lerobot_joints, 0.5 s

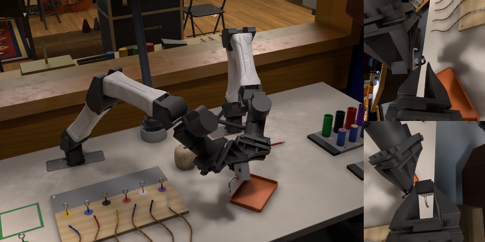R joints 36 42 55 42 67 103, 481 133 174, 26 67 -69, 77 29 57, 35. L joints 11 -2 136 -12 70 98, 454 124 135, 72 -49 -49, -57 -3 -82, 14. Camera 1394 -295 856, -84 24 -49, 30 95 -4
{"right_j1.pos": 35.6, "right_j2.pos": 42.1, "right_j3.pos": 55.1, "right_j4.pos": 41.9, "right_j5.pos": 66.7, "right_j6.pos": 103.0, "right_grip.pos": 46, "left_j1.pos": 10.7, "left_j2.pos": -1.9, "left_j3.pos": 135.6, "left_j4.pos": -12.4, "left_j5.pos": 69.7, "left_j6.pos": 98.2, "left_grip.pos": 19}

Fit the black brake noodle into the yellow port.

{"right_j1.pos": 35.9, "right_j2.pos": 42.1, "right_j3.pos": 55.0, "right_j4.pos": 42.1, "right_j5.pos": 67.1, "right_j6.pos": 101.4, "right_grip.pos": 39, "left_j1.pos": 6.5, "left_j2.pos": -5.1, "left_j3.pos": 138.6, "left_j4.pos": -11.7, "left_j5.pos": 66.3, "left_j6.pos": 95.9, "left_grip.pos": 18}
